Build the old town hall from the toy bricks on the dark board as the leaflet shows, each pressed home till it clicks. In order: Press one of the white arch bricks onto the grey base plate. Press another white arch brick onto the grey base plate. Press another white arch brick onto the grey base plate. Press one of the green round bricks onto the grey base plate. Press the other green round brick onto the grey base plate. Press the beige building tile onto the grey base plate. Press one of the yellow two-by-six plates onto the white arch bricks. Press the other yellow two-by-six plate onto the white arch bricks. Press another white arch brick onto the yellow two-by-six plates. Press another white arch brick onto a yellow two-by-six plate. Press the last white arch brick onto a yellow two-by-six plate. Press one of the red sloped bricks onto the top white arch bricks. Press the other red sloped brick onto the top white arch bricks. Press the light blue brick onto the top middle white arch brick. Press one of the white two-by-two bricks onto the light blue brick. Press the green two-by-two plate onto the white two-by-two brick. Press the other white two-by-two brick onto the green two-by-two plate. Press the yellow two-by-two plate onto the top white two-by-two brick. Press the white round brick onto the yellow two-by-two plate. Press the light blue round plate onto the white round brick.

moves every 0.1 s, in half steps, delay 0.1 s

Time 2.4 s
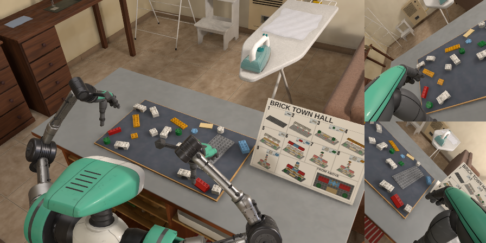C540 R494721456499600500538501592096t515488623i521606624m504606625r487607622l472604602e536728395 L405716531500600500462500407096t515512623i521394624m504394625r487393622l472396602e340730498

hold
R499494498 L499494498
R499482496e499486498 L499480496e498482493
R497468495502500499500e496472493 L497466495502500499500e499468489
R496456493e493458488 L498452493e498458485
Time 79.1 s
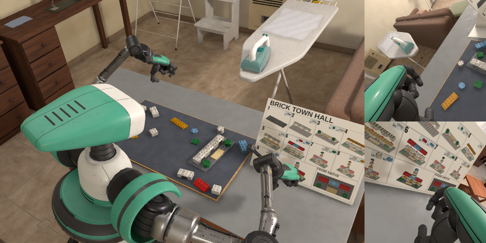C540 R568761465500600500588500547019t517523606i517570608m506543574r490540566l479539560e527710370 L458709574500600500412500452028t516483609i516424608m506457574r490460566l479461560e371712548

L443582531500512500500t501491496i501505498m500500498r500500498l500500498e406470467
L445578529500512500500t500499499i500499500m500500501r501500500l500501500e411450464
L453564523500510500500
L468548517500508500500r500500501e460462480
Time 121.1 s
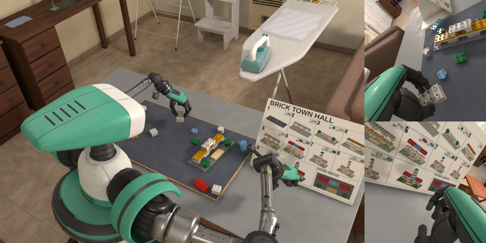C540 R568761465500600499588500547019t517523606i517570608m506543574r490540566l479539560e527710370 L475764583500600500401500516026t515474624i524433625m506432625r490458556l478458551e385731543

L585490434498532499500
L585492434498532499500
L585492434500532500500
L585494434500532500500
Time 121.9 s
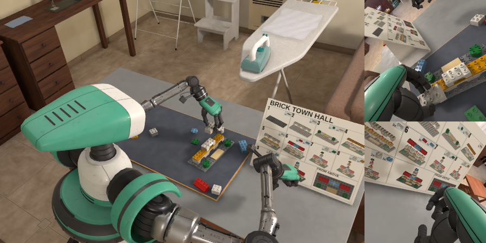C540 R568761465500600499588500547019t517523606i517570608m506543574r490540566l479539560e527710370 L510761555499600500420499560026t515474624i524433625m506432625r490457556l478458551e420726537

L517526486501506498500
L503518497
hold
L500500500500500500500
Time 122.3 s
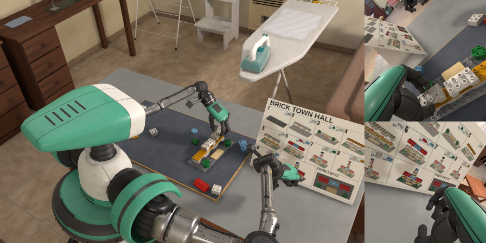C540 R568761465500600499588500547019t517523606i517570608m506543574r490540566l479539560e527710370 L516766551499600500424500565026t515474624i524433625m506432625r490457556l478458551e425726533

hold
L500498500
hold
hold
hold
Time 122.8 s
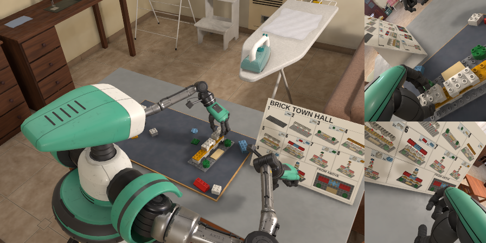C540 R568761465500600500588500547019t517523606i517570608m506543574r490540566l479539560e527710370 L516766551499600500424500565026t515474624i524433625m506432625r490457556l478458551e425726533

L500498500
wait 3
L493502496501500496500
L486504490502500494500
L486506490502498494500
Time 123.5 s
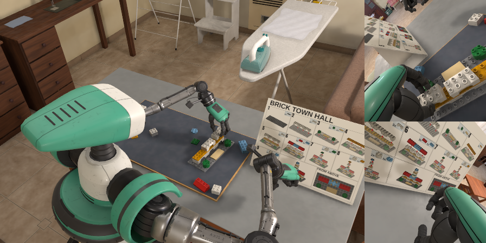C540 R568761465500600500588500547019t517523606i517570608m506543574r490540566l479539560e527710370 L515766551500600500424500566026t515474624i524433625m506432625r490457556l478458551e424726534

L494506492
L497508497500500500500
L500506500
L500504500
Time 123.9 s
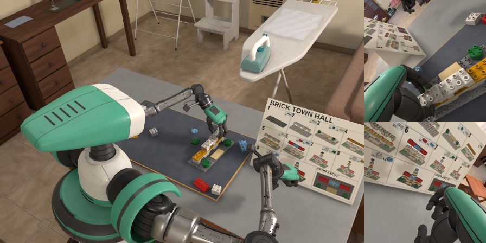C540 R568761465500600500588500547019t517523606i517570608m506543574r490540566l479539560e527710370 L514767549503600501424501565026t515474624i524433625m506432625r490457556l478458551e420730534

hold
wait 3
L501502498
hold
hold
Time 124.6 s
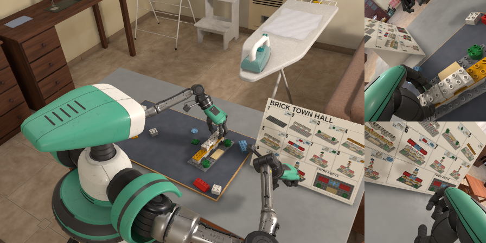C540 R568761465500600500588500547019t517523606i517570608m506543574r490540566l479539560e527710370 L514768549503600501424501565026t515474624i524433625m506433625r490457556l478458551e421730534

hold
L500504500t504474491i498514496m499514494
L498510499t504472491i498515496
L498514499t504472490
L500516500
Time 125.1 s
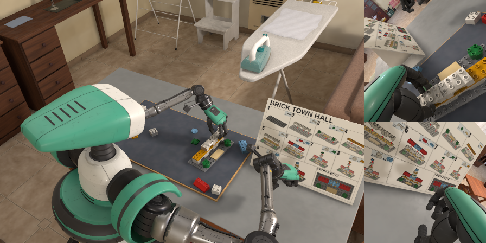C540 R568761464500600500588500547019t517523606i517570608m506543574r490540566l479539560e527710370 L514768549503600501424501565026t516474624i524433625m506433625r490457556l478458551e421730534

L500518500
L500518500
L498518499
L498520501
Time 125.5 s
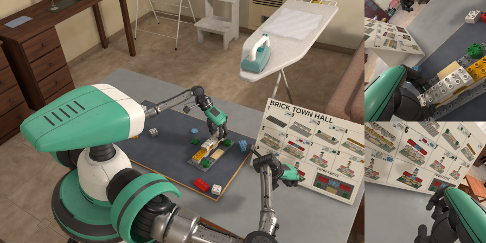C540 R568761464500600500588500547019t517523606i517570608m506543574r490540566l479539560e527710370 L514769549503600501424502565026t516474624i524434625m506434625r490457556l478458551e421730533

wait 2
L498510501t502478494i498511497m500510497
L498504501500500500500t501492498i499504499m500504499
L498502501t500501500i500499500m500499500
Lt500501500
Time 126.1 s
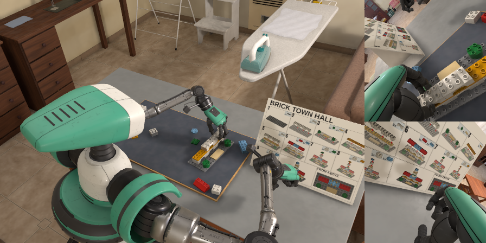C540 R568761464500600500588500547019t517523606i517570608m506543574r490540566l479539560e527710370 L514769549503600501424502565026t516475624i524433625m506433625r490457556l478458551e421731534

Lt500502500i500498500m500498500
Lt500502500i500498500m500498500
hold
L500498500t500503500i500498500m500498500
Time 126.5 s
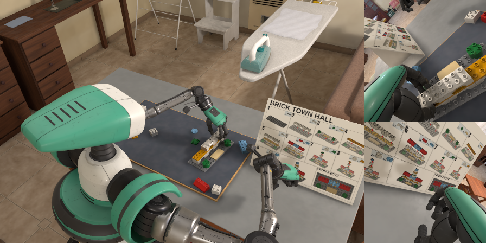C540 R568761464500600500588500547019t517523606i517570608m506543574r490540566l479539560e527710370 L514769549503600501424502565032t515477624i524431626m506430625r490457556l478458551e420731534

L500484500t500505500i500494500m500494500r500502504l500500503
L494468505500498500500r500501503l500501503
L473460519500486500500r500502506l501502506
L449462537500474500500l500501503
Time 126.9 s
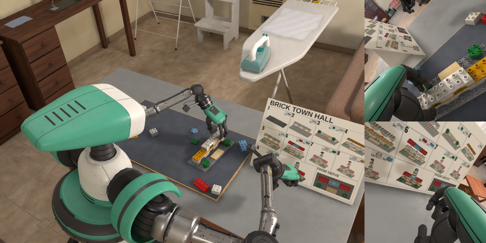C540 R568761465500600500588500547019t517523606i517570608m506543574r490540566l479539560e527710370 L513766550504600501424502565041t515482624i524425626m506425625r490458558l478459553e420730534

L427474553500464500500l500500503
L418486563499460502500r500500502l500500502
L415494566499458502500r500500502
L416494564499456502500r500500502
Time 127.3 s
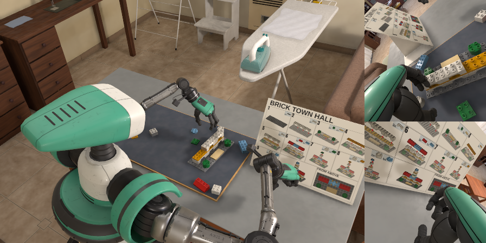C540 R568761465500600500588500547019t517523606i517570608m506543574r490540566l479539560e527710370 L500761560503600502411501545044t515483624i524424626m506424625r490460563l478460557e405733539

L414496564498456501500r500500502l500500501
L414498564498456499500r500500502
L415500566500456500500
L415502566499458502500l501501501
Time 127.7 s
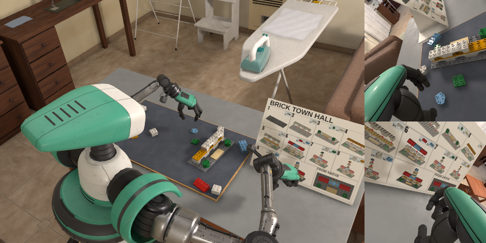C540 R568761464500600500588500547019t517523606i517570608m506543574r490540566l479539560e527710370 L482760573502600502401502514044t515483624i524424626m506424625r490460565l478460559e386734541

L416504564499458502500
L416506564500456500500e428480497
L413506566500456500500
L413508566499458502500
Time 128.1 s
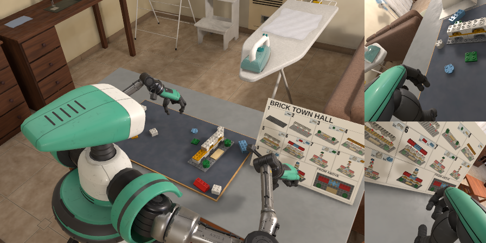C540 R568761465500600500588500547019t517523606i517570608m506543574r490540566l479539560e527710370 L464761587501600502402501482044t515483624i524424626m506424625r490460566l479461560e371732540

L416510564499458502500
L416512564500456500500
L416514564500456500500
L416516564500458500500
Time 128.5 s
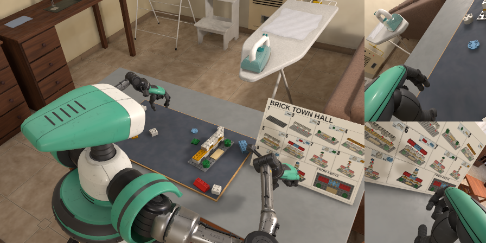C540 R568761465500600500588500547019t517523606i517570608m506543574r490540566l479539560e527710370 L446763601500600501412501452044t515483624i524424626m506424625r490460566l479461560e359727538

L416518564500458500500
L418518563499458502500
L426516557499462502500
L435514549500466500500
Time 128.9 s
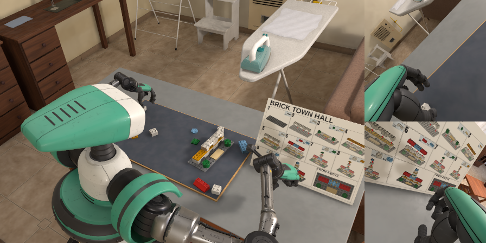C540 R568761465500600500588500547019t517523606i517570608m506543574r490540566l479539560e527710370 L428767615500600500431500427044t515483624i524424626m506424625r490460566l479461560e353724537

L454518534500476500500
L473520521502486501500
L489514509502494501500
hold
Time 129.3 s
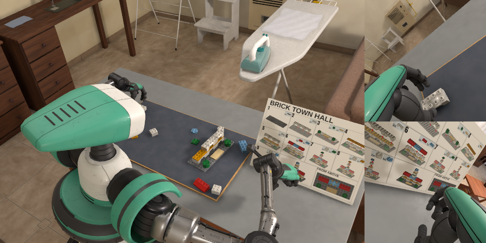C540 R568761465500600500588500547019t517523606i517570608m506543574r490540566l479539560e527710370 L418771623500600500446500416044t515483624i524424626m506424625r490460566l479461560e352724536

hold
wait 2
L498510499
L498522499498498501500
L501526498
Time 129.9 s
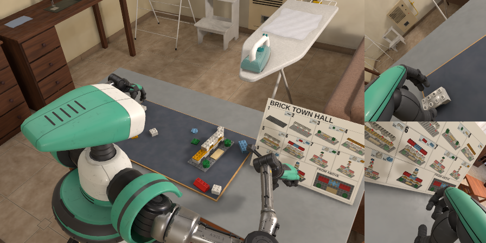C540 R568761465500600500588500547019t517523606i517570608m506543574r490540566l479539560e527710370 L417772623500600501446501416044t515483624i524424626m506424625r490460566l479461560e352724536

L500522500500500500500
L500516500
L500510500t500497500i500504499m500502500
Lt500492500i500509499m500508500
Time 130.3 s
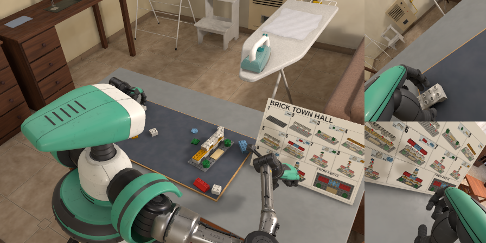C540 R568761465500600500588500547019t517523606i517570608m506543574r490540566l479539560e527710370 L417777623500600500447500415044t515483624i524424626m506424625r490460566l479461560e353726535

Lt500489500i500512500m500511500
Lt500489500i500511500m500512500
Lt500499500i500502500m500504500
Lt501493498i499501499m500501499r500500499l500500499
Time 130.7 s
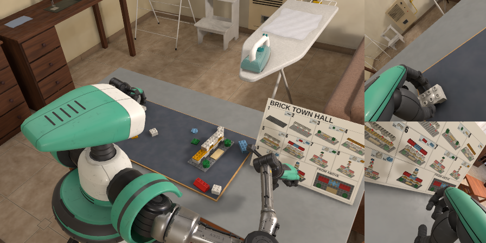C540 R568761465500600500588500547019t517523606i517570608m506543574r490540566l479539560e527710370 L417777623500600500447500415028t515476625i524433626m506433626r490460566l479461560e353727535

Lt501485496i498504498m500504497r500500497l500500497
Lt502480494i498507497m500507496l501500497
L501496498t501482495i499509498r500500497
L504486493500504500500t501481495i499511498m500510497r500500497l501499497
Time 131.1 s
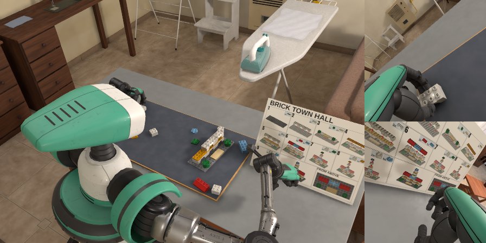C540 R568761465500600500588500547019t517523606i517570608m506543574r490540566l479539560e527710370 L417777623500600500447500415027t515474624i523432625m506432625r490460564l479461557e353727535

L512474483500508500500
L529472461500520500500i499511497r500500497l500500498
L546474437500530500500r500500497l500500498
L557476423500538500500
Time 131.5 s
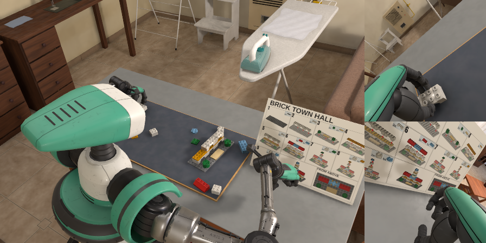C540 R568761465500600499588500547019t517523606i517570608m506543574r490540566l479539560e527710370 L420773619500600500441500419026t515474624i524433626m507433625r490460560l479460554e351725535

L563476417498542499500
L566476414498544499500r500499498l500499498
L564476413498544499500
L564478413498544499500
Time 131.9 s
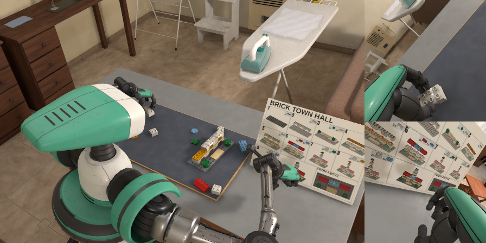C540 R568761465500600499588500547019t517523606i517570608m506543574r490540566l479539560e527710370 L433768602500600500420500440026t515475624i524434625m507433625r491460558l479460552e349723534

L564478413498544499500t502480495r499499499l500499499
L566480414498544499500
L566482414498544499500
L566484414498542499500r500498499
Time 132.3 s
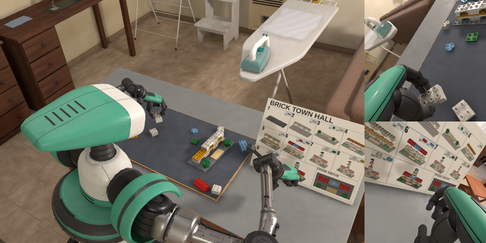C540 R568761465500600499588500547019t517523606i517570608m506543574r490540566l479539560e527710370 L446764584500600500405500468026t515475624i524434625m507433625r490459556l478459551e351725535

L564486413498542499500
L564488413498544499500
L566490414498544499500
L566492414498544499500
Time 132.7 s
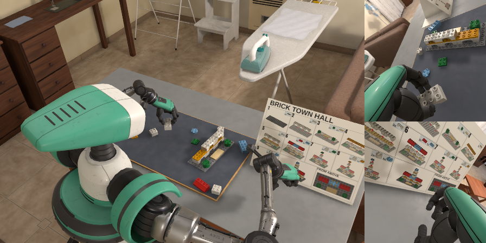C540 R568761465500600499588500547019t517523606i517570608m506543574r490540566l479539560e527710370 L460761565499600500400499499026t515475624i524434625m507433625r490457556l478458551e360729538

L565494411498544499500
L565494411498544499500
L564496413498544499500
L566498414498542499500t503480494m499509497
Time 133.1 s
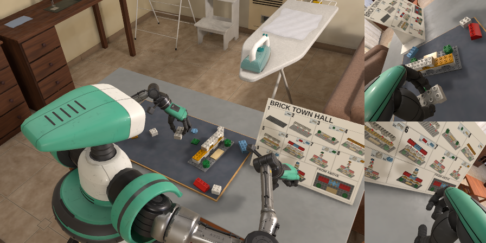C540 R568761465500600499588500547019t517523606i517570608m506543574r490540566l479539560e527710370 L474759547499600499405499531026t515475624i524434625m507433625r490457556l478458551e374735539

L564500415500542500500
L557508423501538498500
L546516437499532498500
L529526461498520499500
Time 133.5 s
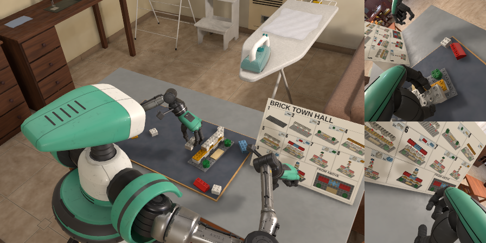C540 R568761465500600499588500547019t517523606i517570608m506543574r490540566l479539560e527710370 L487760529499600500419499558026t516475624i524433625m506433625r490457556l478458551e391739538

L513528483
L504520495500502500500
hold
L498500499
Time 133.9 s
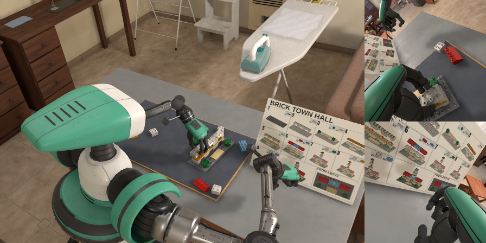C540 R568761465500600499588500547019t517523606i517570608m506543574r490540566l479539560e527710370 L491765524499600499425499566026t516474624i524433625m506433625r490457556l478458551e396741536

hold
L500500500
L505504504500498500500
L511510505500496500500
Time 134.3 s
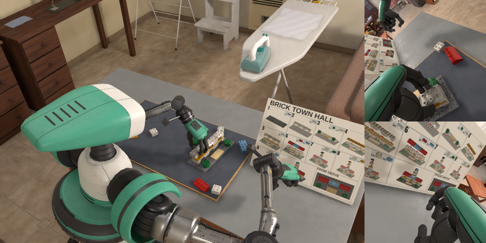C540 R568761465500600500588500547019t517523606i517570608m506543574r490540566l479539560e527710370 L491765524499600499425500566026t516474624i524433625m506433625r490457556l478458551e396741536

L509510505
L505508504
L501508502501500498500
L499506502
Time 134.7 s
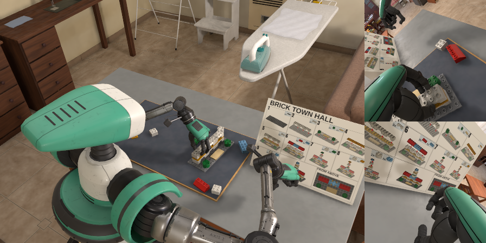C540 R568761465500600500588500547019t517523606i517570608m506543574r490540566l479539560e527710370 L493767525499600499423500564026t516474624i524433625m506433625r490457556l478458551e397741535

L499504502
L500502500
hold
hold
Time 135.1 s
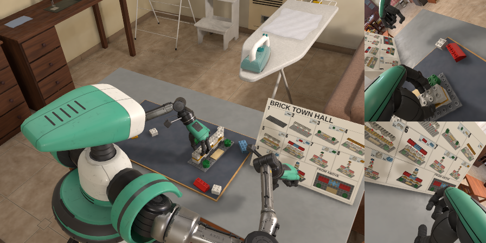C540 R568761464500600500588500547019t517523606i517570608m506543574r490540566l479539560e527710370 L493768525500600499423500564026t516474624i524433625m506433625r490457556l478458551e396742535

L500504500t502474492i498513496m500512496
L500510500t502473491i498514496
L498514499m499513495
L498514499t502472490
L500516500
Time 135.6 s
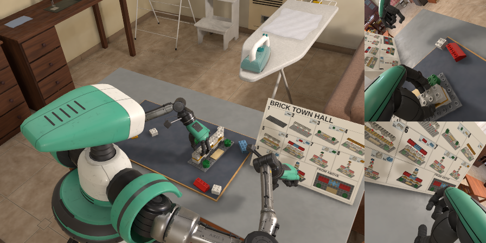C540 R568761464500600500588500547019t517523606i517570608m506543574r490540566l479539560e527710370 L493768525500600499423501564026t516474624i524434625m506433625r490457556l478458551e396742535

L499516502
L500516500
L500518500
hold
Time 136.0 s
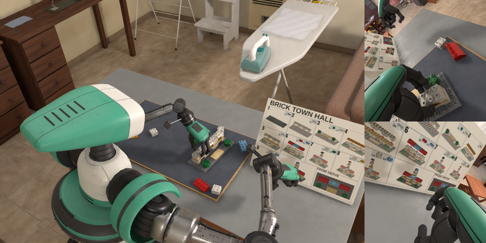C540 R568761464500600500588500547019t517523606i517570608m506543574r490540566l479539560e527710370 L493769525501600500423501564026t515474624i524434625m505433625r490457556l478458551e396742535

hold
L498508501t501486496i499507498m500506498
L498502501t500500501i500500501m500501500
L498502501500500500500t500501500i500499500m500499500
L498502501t500501500i500499500m500499500
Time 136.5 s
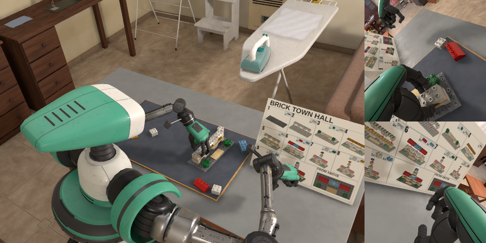C540 R568761464500600500588500547019t517523606i517570608m506543574r490540566l479539560e527710370 L493769525500600499424501564027t515475624i524433625m505433625r490457556l478458551e396742535

Lt500501499i500498499m500498499
Lt500502500m500498500
Li500499500
L498496499t500503500i500496500m500497500
